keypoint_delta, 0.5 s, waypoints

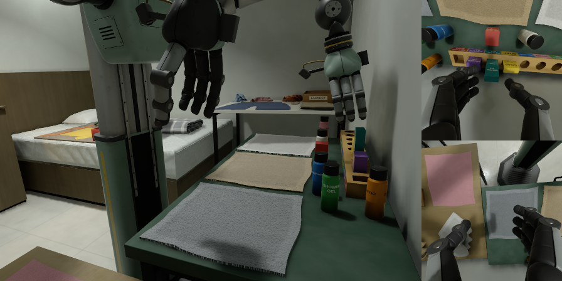R -45 50 386, -24 97 10, 40 0 92, 78, tips 0 -49 145, 23 47 147, 0 47 147, -23 47 147. L 329 113 639, 19 98 -10, 40 1 91, 47, tips 0 34 145, 23 -31 146, 0 -32 147, -23 -31 146. Base. Camera 1121, -1 25 97, 100 5 0

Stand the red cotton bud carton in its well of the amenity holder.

R500500500499500495502500503t500499500i500500500m500500500r500500500 L444531522502502501497500493t500500500i500500500m500499500r500500500 B500500500
